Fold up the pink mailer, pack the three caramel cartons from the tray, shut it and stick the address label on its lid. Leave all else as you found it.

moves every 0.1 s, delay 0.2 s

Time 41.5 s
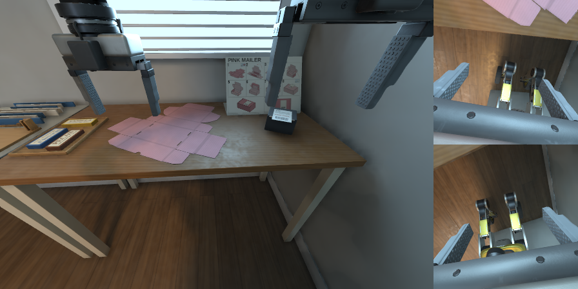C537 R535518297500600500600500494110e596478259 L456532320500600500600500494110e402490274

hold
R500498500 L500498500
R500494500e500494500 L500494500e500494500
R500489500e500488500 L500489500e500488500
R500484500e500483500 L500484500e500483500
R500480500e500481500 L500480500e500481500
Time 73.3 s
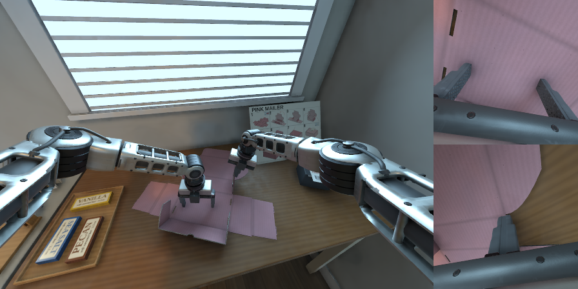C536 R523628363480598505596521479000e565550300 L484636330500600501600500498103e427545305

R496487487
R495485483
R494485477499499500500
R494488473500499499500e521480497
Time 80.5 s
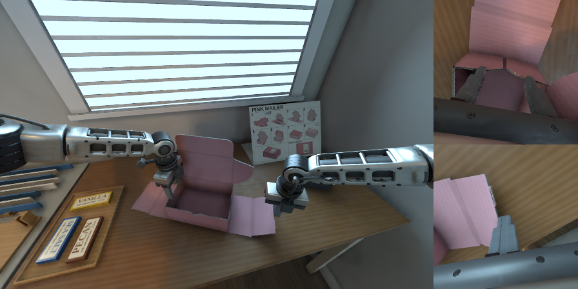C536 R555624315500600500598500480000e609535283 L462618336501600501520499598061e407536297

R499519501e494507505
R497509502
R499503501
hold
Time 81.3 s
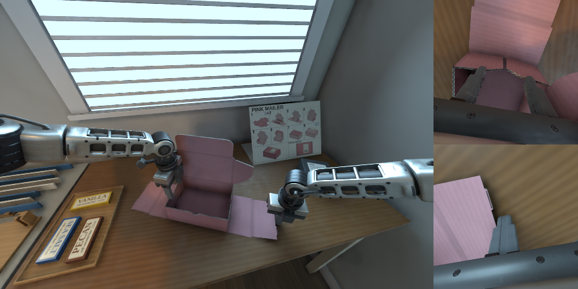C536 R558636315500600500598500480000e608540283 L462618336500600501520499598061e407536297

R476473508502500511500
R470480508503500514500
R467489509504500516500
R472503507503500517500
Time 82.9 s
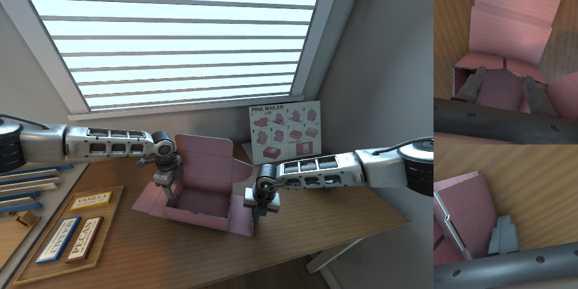C536 R539636320500600500598500479000e594542293 L462618336500600501520499598060e407536297

R498494501500500503500
R497485501501500507500
R494479502502500512500
R490477503503500516500
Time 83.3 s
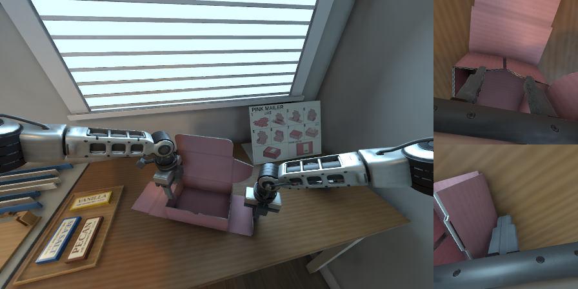C536 R539634319496600501598504479000e595542292 L462618336500600501520499598060e407536297

R485477504504500517500
R482478505504500517500 L498513497499501500512
R480482505503500517500 L498511496
R481487505503500516514 L497512495
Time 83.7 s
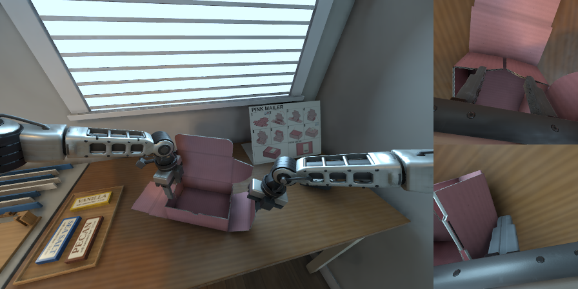C536 R534624320473596506594527480000e604540286 L462618336500600501520499598061e407536297

R484492505502500510500 L497512494
R487496504501500503540
R489498504500500500540
R491499503500500500522
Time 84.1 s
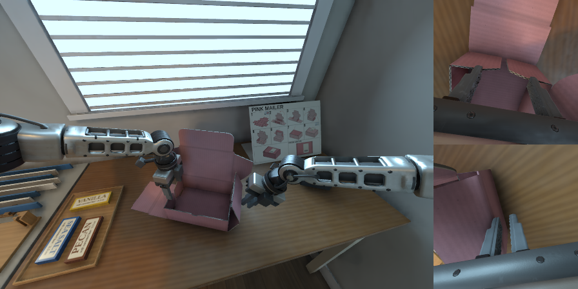C536 R527619322456589509587545482028e608542282 L462617336500600502520498598072e407535297

R495499502
hold
hold
hold
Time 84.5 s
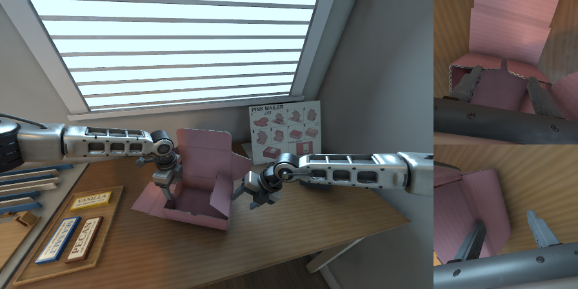C536 R524618323456589509587545482065e606542284 L461617336500600501520499598072e407535297

R482501504500500500495e487497511
R467502507
R463504506
R471505506499500498497
R481507504498500489500
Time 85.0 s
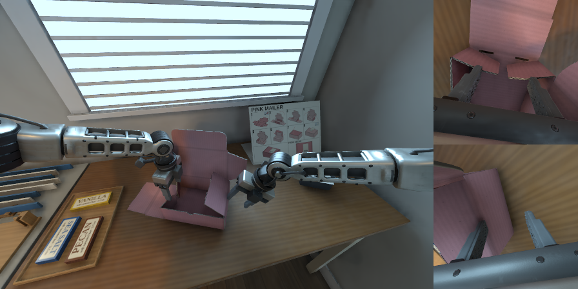C536 R518618324456589509587545482059e601541288 L461617336499600501520499598072e406535297

R493514502496500477490
R504521500499501468500
R506522501506502467493
R506515502513502477500
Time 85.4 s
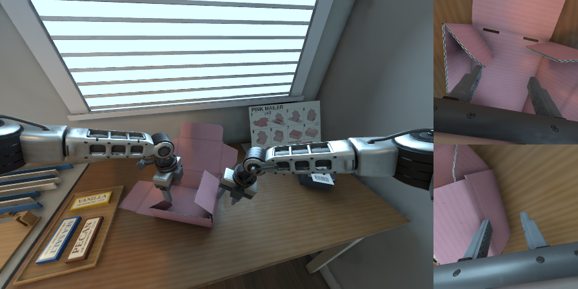C536 R510620326472596506594529481045e587540296 L461619335500600500521500598072e407536297

R507517500517501489490
R506516500517500495500
R504514499515500497496
R504508498509500498500e493501501
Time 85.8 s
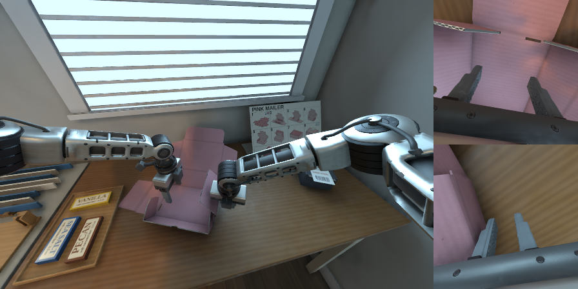C537 R513628326505597523598500480028e571537301 L461620334500600500521500598072e407537296

R507505495503499498476e500500500 L500501500500500500488
Re499502500
L500502501
R502505499
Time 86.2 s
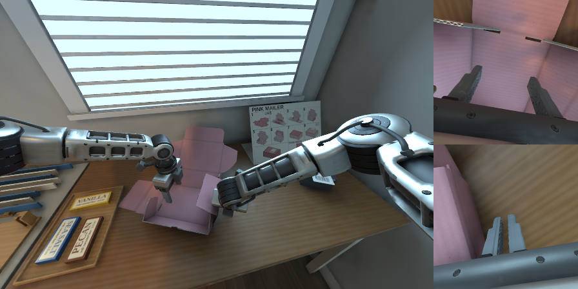C537 R515630326506593536598502479000e570537301 L461620334500600500521500598064e407537296

R502506499500499497509 L500501500
R502508498
R501512498
R502516498
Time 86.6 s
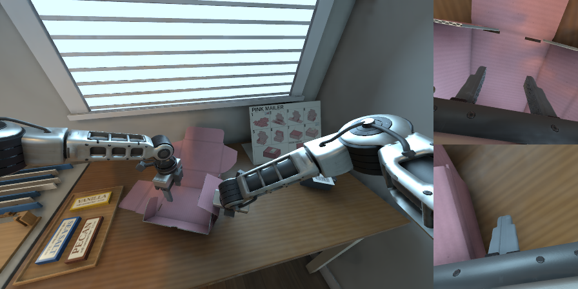C537 R515631326506593536598502479007e571538301 L461621335500600500521500598060e407537296

R503519497
R505521497
R506523497
R507524497
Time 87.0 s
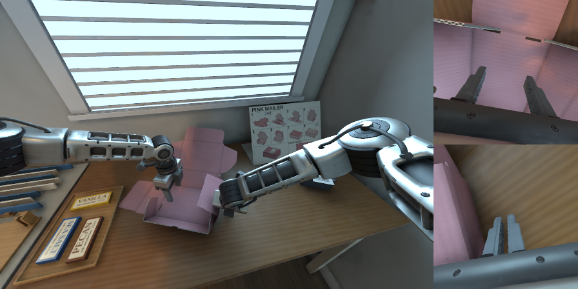C536 R514632326503593536598505480008e571539301 L461621335500600501521499598060e407537297

R509525497
R510524497
hold
hold
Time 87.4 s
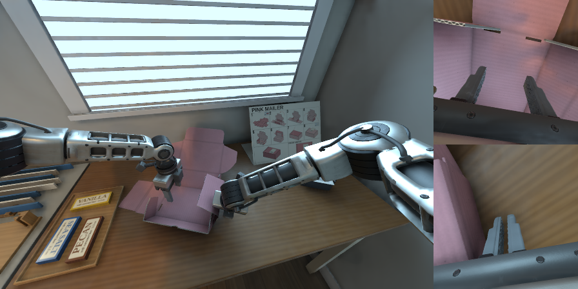C536 R513634326499594535598508480008e572541301 L461621335500600501521499598060e407537297

hold
hold
L500501503
hold
hold
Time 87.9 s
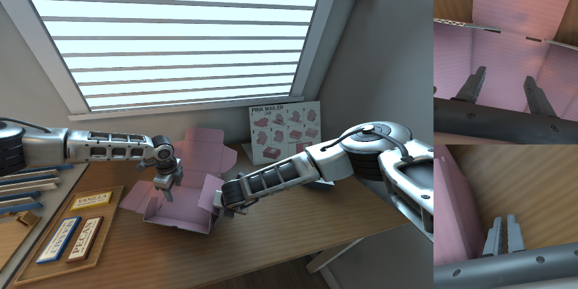C536 R513634326498594535598509480008e572541301 L461621335500600501521499598060e407537297

hold
R514508498501500489500 L502504501499514500507
R519495500499500489503 L505506501499527500500
R522487508494499491503 L507506500500531501500e508500505
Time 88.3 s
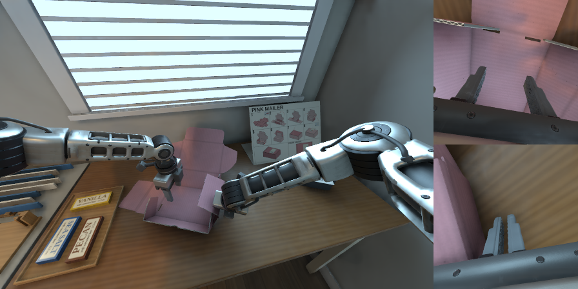C536 R514634326499594535598509480008e572541301 L461621335500600500524499597063e407537297

R523480517489499495492 L506505499500531501508
R520476523486499499500 L506505499500531500500
R517476529486499501500 L506506499500531500508
R512478535488499502500 L506507499500531500500
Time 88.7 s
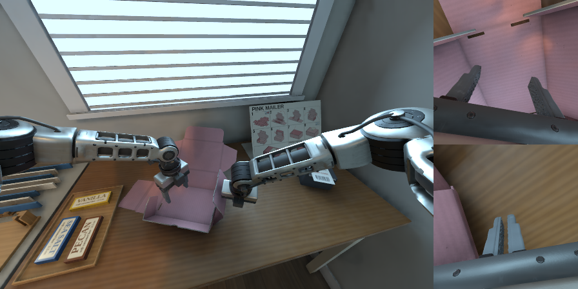C537 R523626330504598522598501481008e577534299 L464623334499600500565501576075e410537298

R506480539490500503500 L506507499500531501508e508502504
R497483540493499506500 L506507499500531501500e508500504
R488486540496499510500 L506508499500530500508e508502504
R481491535499500513500 L505512499500525500500
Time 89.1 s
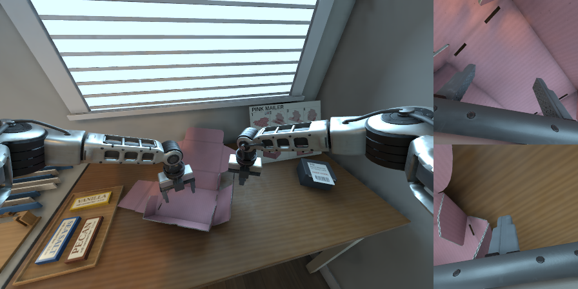C537 R526617346499600504598501482000e578533299 L467626334499600500593501537091e412539299

R478495529502500514500 L503516499500518500505
R485498517503500509500 L502521499500510500500
L502523500
R500500501 L510515499
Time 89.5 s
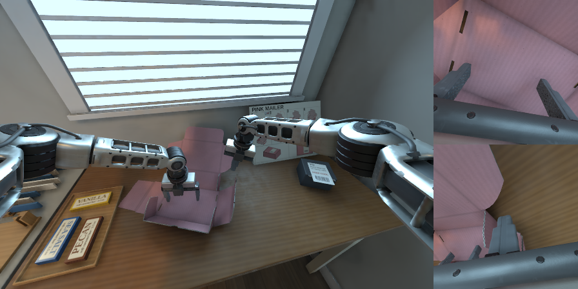C537 R518613359481598503596520483000e570540301 L469632334499600501600501504104e415541301

L520506496
L528506493
L530506492e524505508
L519506495e518501506
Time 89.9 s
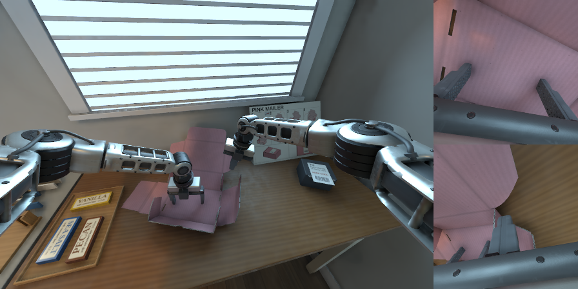C536 R518613360480598504596521483000e569540301 L475636333500600501600500503104e419545302

L505506497
L499510498
L499514498
L499515498
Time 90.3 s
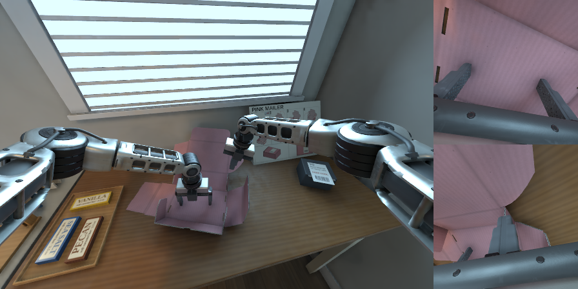C537 R518613360480598504596521483000e569540301 L481636332500600501600500502104e425545304

hold
hold
hold
hold
hold
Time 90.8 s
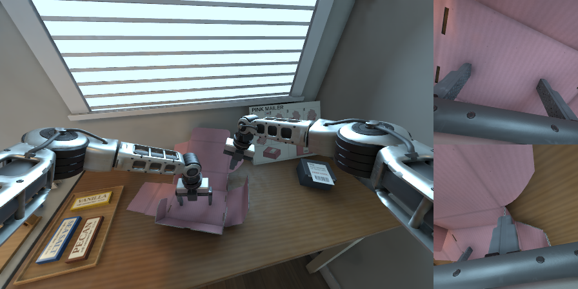C536 R518613360480598504596521483000e569540301 L481636333500600501600500502104e425546305

R500501502
R500502503
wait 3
R495516505499498500500
R489528506499497500500
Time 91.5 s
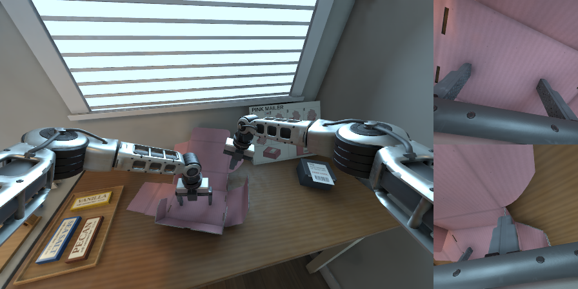C536 R518613360480598504596521483000e569540302 L481636333500600501600500502104e425546305

R489516495501498500500
R494496482502499500500
R497489474503500500500
R496493470504500499500
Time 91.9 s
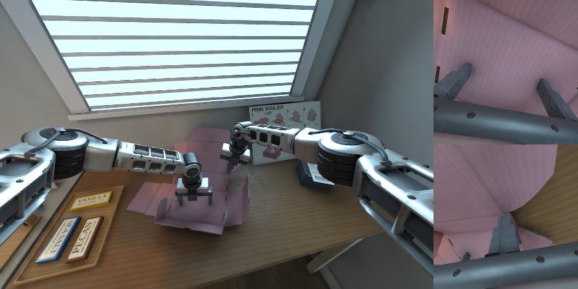C536 R514619360480598503597521486000e564545301 L481636332500600501600500502104e425545304

R496498468505500499500
R495503468505500499500 L499513498
R495508471504500499500 L499502498
R495510475503500500500e505493499 L498488497499498501500
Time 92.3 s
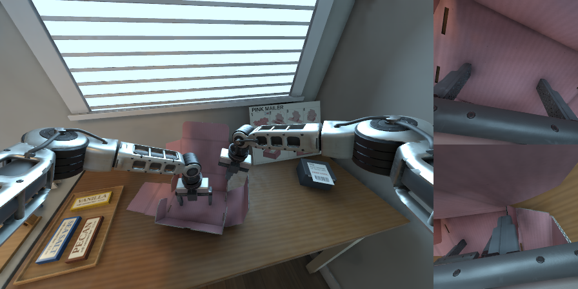C536 R513615347481598511597521487000e577536300 L481636333500600501600500502104e425546305

R498509484 L492468495500486500500
R499509492 L486454493502473499500
R500509497499499499500 L483456490502468498500
L481462490502467498500
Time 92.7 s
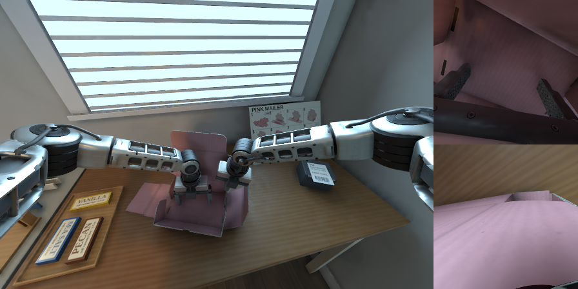C537 R511618337481597517597521488000e580533299 L479629331500600501599500512104e421542303

Re498505502 L478474489501467498500e472483485
L476486487501467498496
L474494485501467498500
L473497485502468498497
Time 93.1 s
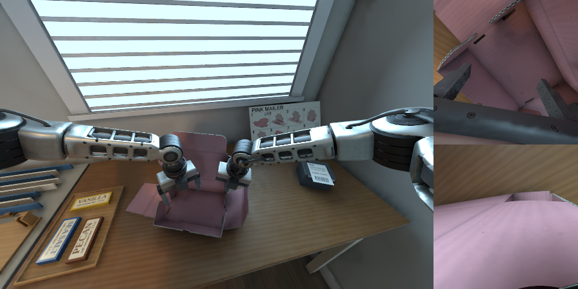C536 R511618337481597518597521489000e580533299 L471613326502600504582496558104e408533297

L473498485502468498500
L474501486501468497496
L479514488501474498500e484506483
L485525493501482499500e492508492
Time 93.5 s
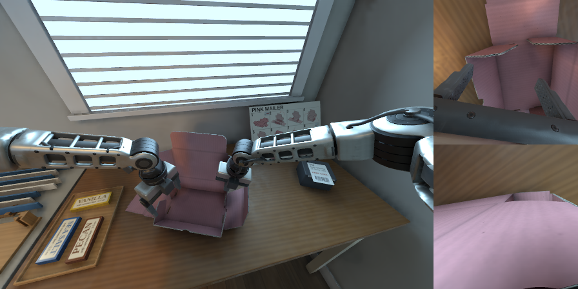C537 R511618337481597518597521489000e580533299 L459610319502600508544491590097e395532288

L493515503500490499500
L500499513500497500479
L504494522
L505497527
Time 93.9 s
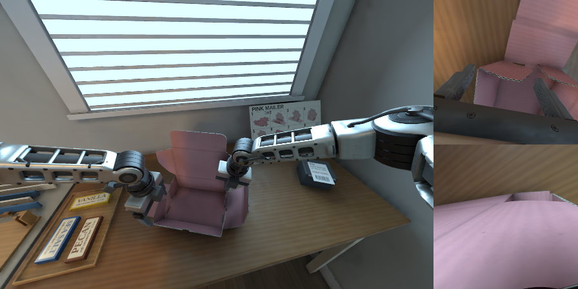C537 R511617337481597518597521489000e580533299 L452616316502599510515489598093e391534282

L504500530501500500500
L504502531503500499504
L504504528503500499500
L504506523501500500507e512500511
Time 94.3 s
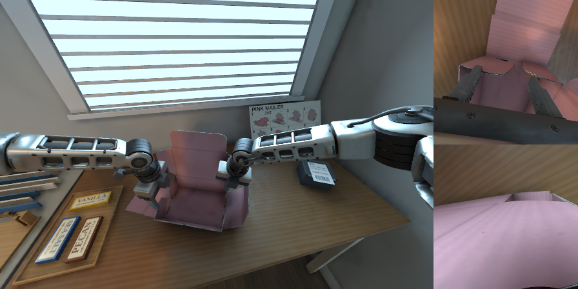C536 R511617337481597518597521489000e580533299 L454614327502599511515489598072e395533287

L503509514496500501500
R500505497 L501512506492500501500
R503488495 L500514501492500501500
R507467493497500500500 L499515497493500501477
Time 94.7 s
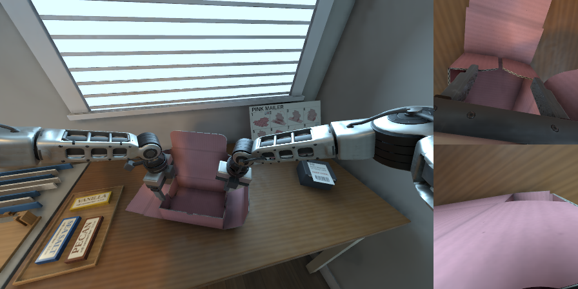C536 R511617337481597518597521489000e580533299 L456616337502599510515490598084e401534292

R514457490493501500500e517474492 L499515496
R523463485489500499500 L498515496
R533475484490500500500
R541489485493500501500
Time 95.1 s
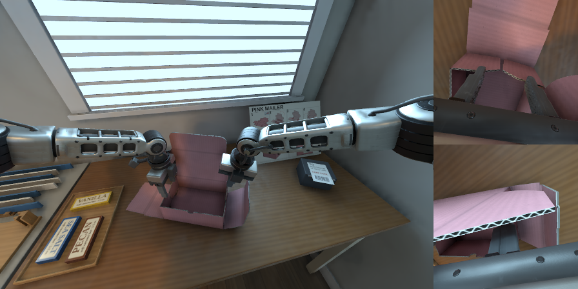C536 R515606333482598512597520487000e585526297 L456618338501600502515498599061e404536295

R541505489497500503500
R534520492499500505500
R518535496500500507500
R502546500501500507500
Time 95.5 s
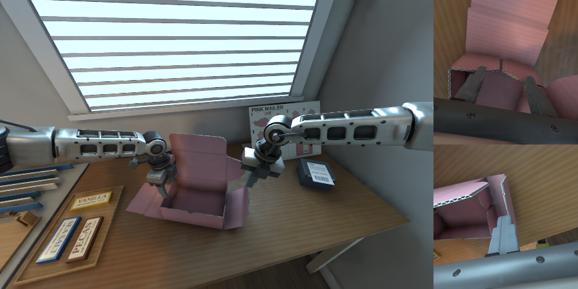C536 R531600327479598503597521485000e600524289 L456618338501600502515498599061e403536295

R492550503501500505500e492525507
R489546503
R493528502
R498509501500500500500
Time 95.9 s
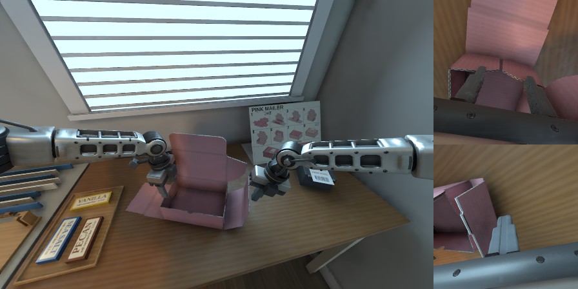C536 R534618325470595504594530486000e604535287 L456618338501600502515498599061e403536295

hold
hold
hold
hold
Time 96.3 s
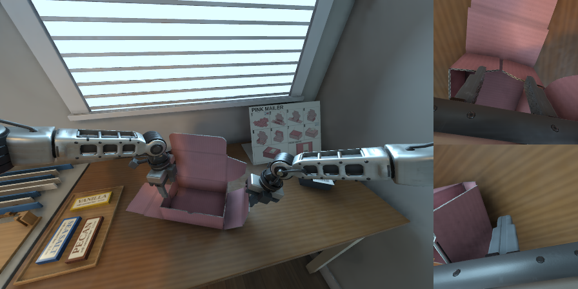C536 R533625326470595504594531486000e602539288 L456618338501600502515498599061e403536295

R493498499500501502500 L499512497497501501511
R485495496501501504500 L499510496
R483490498501501506500
R483487502501500508500
R487489503501500508500
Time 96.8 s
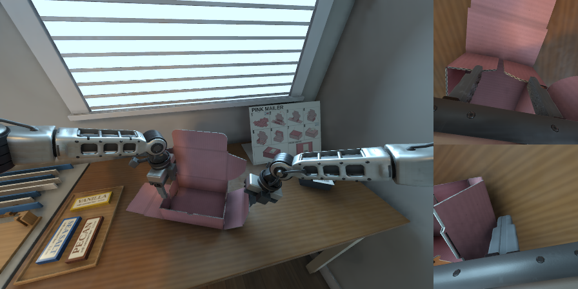C536 R530624325467594505593534485000e602538288 L456618338501600502515498599071e404536295

R491493503501500507516
R492495503
R491496502500500501540
R490497502500500500540 L499512496498501500500
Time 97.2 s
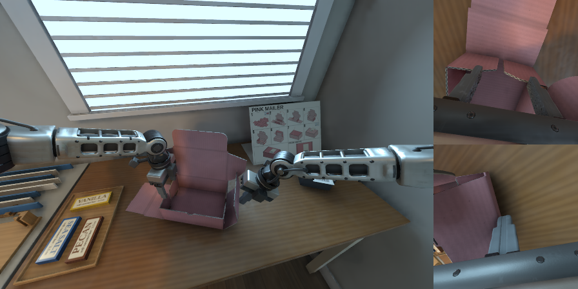C536 R524619325456590507589544486000e603539287 L456618338501600502515498599071e404536295

R491498502500500500530
R495499502
R498500502
hold
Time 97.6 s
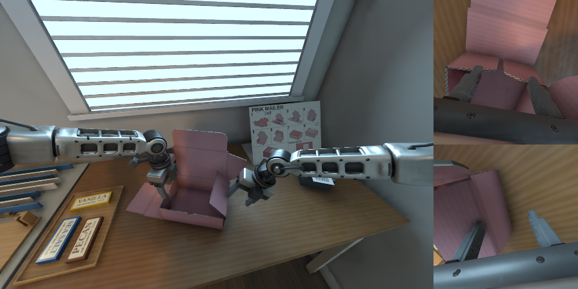C536 R520617326455589507588545486070e601539288 L456618338501600502516498599072e404536295

hold
R484502504500500500492
R468503506
R466505506
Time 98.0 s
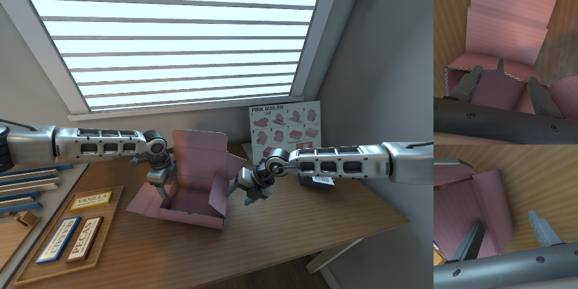C536 R519617326455589507588545486070e601539289 L456618338501600502516498599072e404536295

R471509505499500498495e471502515
R485513503497500488500
R498513502497500476489
R503515502502501469500
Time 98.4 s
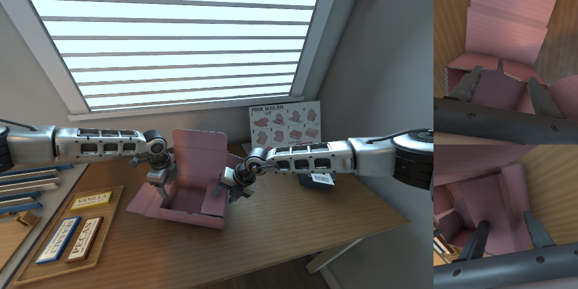C536 R506619328459591506590542486056e589540295 L456617338501600502516498599072e404536295

R504516503508502469490
R506517503513502479493
R505518502517501491490
R506519500517500497490e493506501 Le502505501
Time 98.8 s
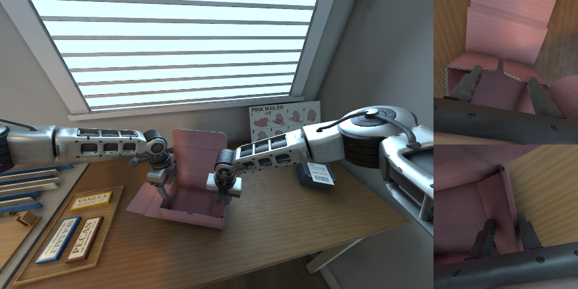C536 R507625329500599513599502484036e568534302 L456617338501600502516498599072e404536295

R504515500514500498487e497513500
R505510499508500499500e502510500
R508504499502500499474e506503499 L498512496498501501488e501504501
R507501500 L498513496
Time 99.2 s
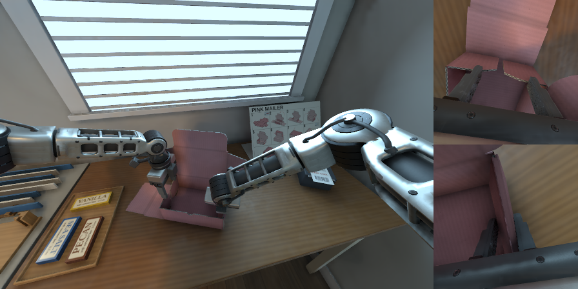C536 R509631329505593536599500484026e562535302 L456617338501600502516498599072e404536295

L498514496
R500501500
R498502501500500500497
R498504501
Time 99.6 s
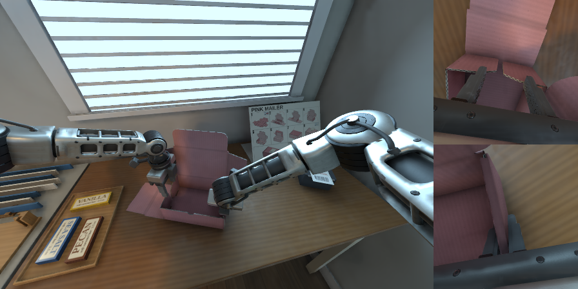C536 R511632328506593537599500484008e564536302 L456618338501600503516497599059e403536295

R498508501
R498513501
R498517500
R498521500
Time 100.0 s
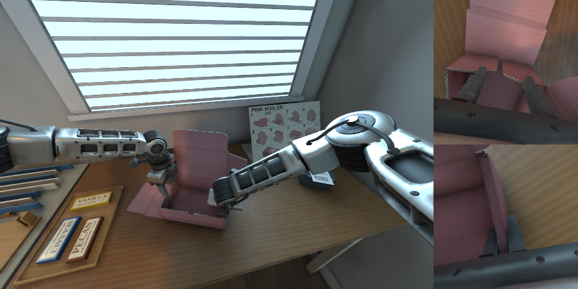C536 R511632329506593537599500484008e564537302 L456618338501600503516497599059e403536295

R498525500499500500508e500523498
R498527500e500525498
R498525500e499522498
R498521502e498518498
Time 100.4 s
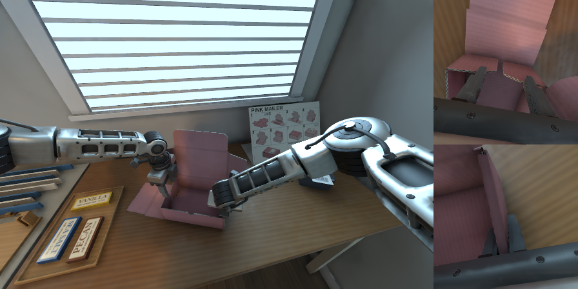C536 R511634329507592538599500484010e564539303 L456618338501600503516497599059e404536296

hold
R499502502499500500500 L499503503499500500500
hold
R499502503 L499503501500500500500
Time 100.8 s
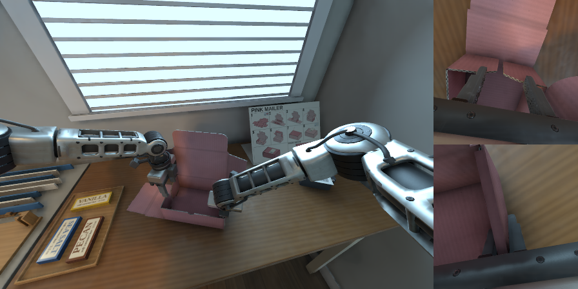C536 R511635328506593535599500484009e566542302 L456618338501600502516498599058e404536296

hold
hold
R501500501503500500510 L500500498498500501500
R502498501504500499507 L500498496497499501500
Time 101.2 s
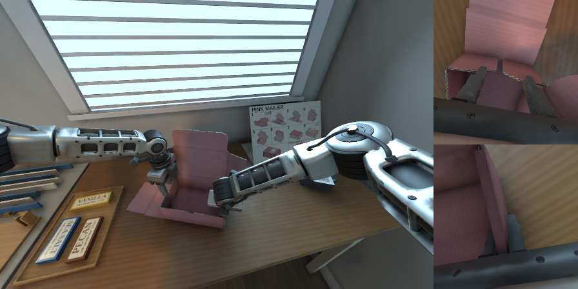C537 R511634328506594534599500484009e566541301 L456618338501600503516497599059e404536294

R502497500503501499500 L500499496
R501498499 L499501497499500500516
L499508497
L499513496
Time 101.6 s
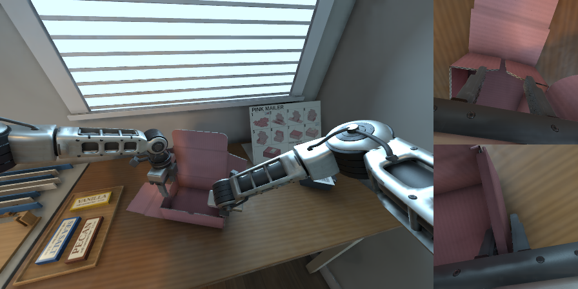C537 R511633328507592538599500484016e566541301 L456617337500600500515500599060e404536295

R500500501 L499516495
L499518495498500501493
L499518494
L499517493498500500489
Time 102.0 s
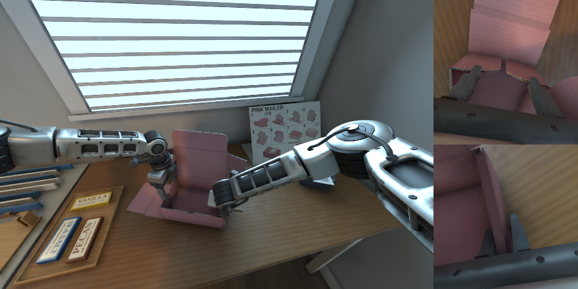C536 R511633328507592538599500484016e566541302 L456618337500600501515499599074e404536295

R500499501
R500497501500500500484
hold
hold
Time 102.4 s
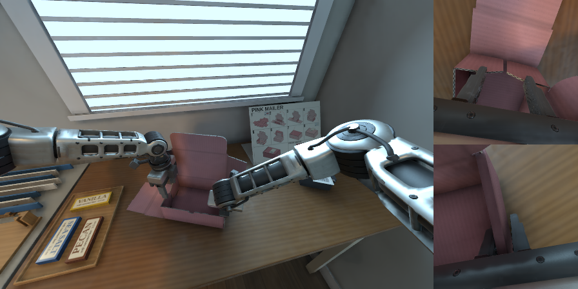C536 R511632328507592538599500484014e566540302 L456618336500600501515499599059e404537295

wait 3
R500501501500500500508
R500504501
R501508501
R501511501
